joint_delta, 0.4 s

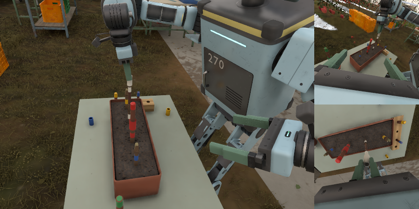R joints 113 31 -86 97 -75 97 83, 455 -123 348, -16 4 -99, -27 -96 0, 18. L joints 23 51 24 121 -66 79 -37, 397 305 419, 36 -87 -35, -92 -38 1, 110. Torso joints 472. Base. Camera 701 493 706, -43 -69 -59, -88 47 9

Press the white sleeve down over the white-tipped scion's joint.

R481502491506482483499490 B500500500
